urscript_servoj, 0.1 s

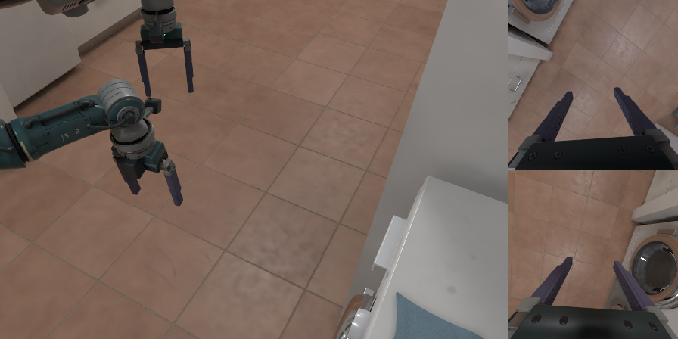R joints -29 25 -2 125 23 -87 141, 175 -237 793, 9 6 -99, 81 -58 4, 80. L joints 27 12 -57 105 35 -101 149, 244 5 852, -3 -15 -99, -100 10 1, 80. Torso joints 617. Camera 197 -806 1433, 20 66 -73, 96 -28 1
servoj([-0.5023, 0.4436, -0.0366, 2.1740, 0.3978, -1.5120, 2.4608]) # right
rq_move(0) # right
servoj([0.4633, 0.2050, -0.9943, 1.8279, 0.6156, -1.7659, 2.5960]) # left
rq_move(0) # left
set_torso([0.617])

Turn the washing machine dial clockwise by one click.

servoj([-0.5029, 0.4466, -0.0342, 2.1848, 0.4015, -1.5211, 2.4646]) # right
servoj([0.4667, 0.2054, -0.9928, 1.8355, 0.6199, -1.7737, 2.6003]) # left
set_torso([0.593])
